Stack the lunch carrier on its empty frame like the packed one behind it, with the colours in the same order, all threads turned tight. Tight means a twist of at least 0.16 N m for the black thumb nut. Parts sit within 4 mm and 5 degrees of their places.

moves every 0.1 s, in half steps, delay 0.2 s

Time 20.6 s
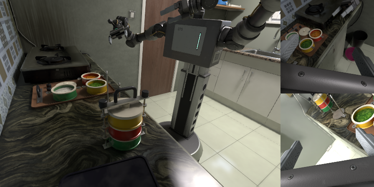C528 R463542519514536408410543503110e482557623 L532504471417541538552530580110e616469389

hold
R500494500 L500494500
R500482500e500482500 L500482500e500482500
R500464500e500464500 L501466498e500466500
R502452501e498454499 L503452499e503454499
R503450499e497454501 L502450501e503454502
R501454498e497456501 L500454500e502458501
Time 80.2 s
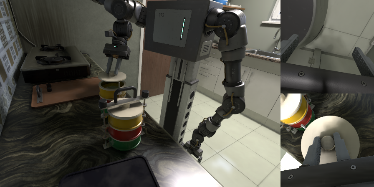C528 R470562404484579441403499525027e432475463 L597722423493600494554498416110e625595413

R502516501497500501500
R502532501
R502538501
R500530500
R500524500
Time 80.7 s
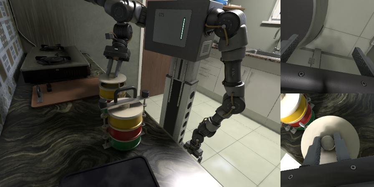C528 R470565404484578440403499525027e431478462 L597722423493600494554498416110e625595413

R500516500
R500508500
hold
hold
R499500502500500500514
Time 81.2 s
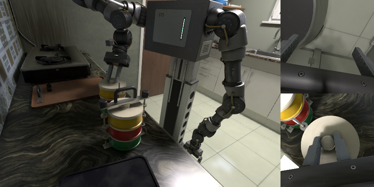C528 R470571404484578440403499525027e430484461 L597722423493600494554498416110e625595413

hold
hold
hold
R502496501
R503478507e508468503
R497458512501498503500
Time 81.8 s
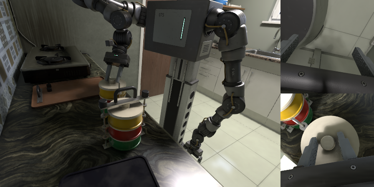C528 R470571404484578440403499525041e430484461 L597722423493600494554498416110e625595413

R470458521501494506500
R438470524502488508500
R414496522501484510500
R401518519502482511500
R396528515503482514500
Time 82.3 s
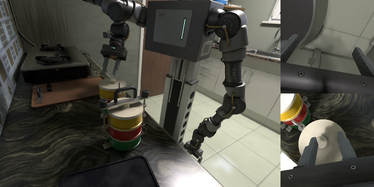C528 R464563408483578440402495520041e425478471 L598722423493600494554499416110e625595413

R399526515502480516500e453554615
R401526516500480514500
R399524519500480514500
R397526521502480516500
R397528521503480514492
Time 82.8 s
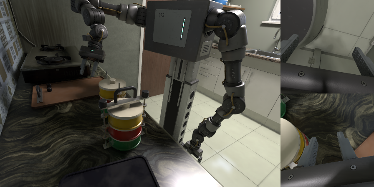C528 R437569413485577438401483503041e411493501 L597722423493600494554498416110e625595413

R401528523503480514500e495524562
R402526524500480514500e497518551
R403526527500480514500
R402528528502480516500
R402528531502482516500
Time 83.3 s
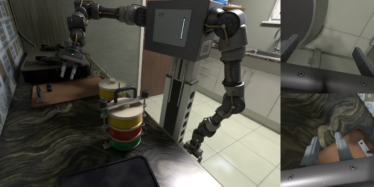C528 R410577419486576437406471485033e408501520 L597722423493600494554498416110e625595414

R402530531503482514500
R404528532503480514500
R406528533502480516500
R406528533500482514500
R414526532501484513500
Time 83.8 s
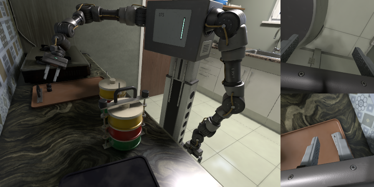C528 R383584427488576436414460468033e409505526 L597722423493600494554498416110e625595414

R430520526502488511500
R454514515500492507500
R476508508501496503500
hold
hold
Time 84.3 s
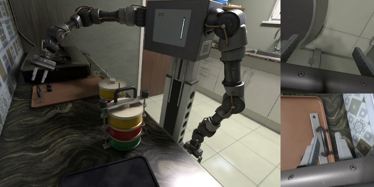C528 R363591435489575435424452456033e409510524 L597722423493600494554498416110e625595414

hold
hold
R501514496
R500530493499500502500
R499540490
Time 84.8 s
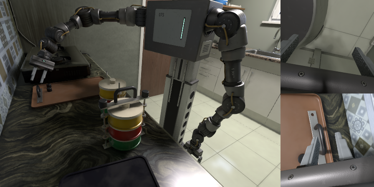C528 R362591435489576435425451456033e408510523 L597722423493600494554498416110e625595414

R498538489
R499532490
R501526491
R501514496
hold
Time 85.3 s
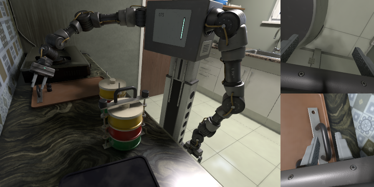C528 R362600432489575435425451456033e409516518 L597722423493600494554498416110e625595414

R500500500
hold
R500500500500500500468
hold
hold
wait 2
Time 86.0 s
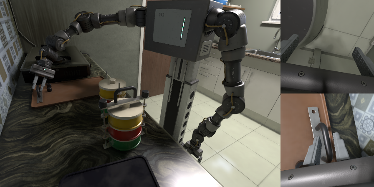C528 R362602432489575435425451456018e409517517 L597722423493600494554498416110e625595414

hold
R500496500
R500480500
R500460500
R500452500
R500456500e497466508
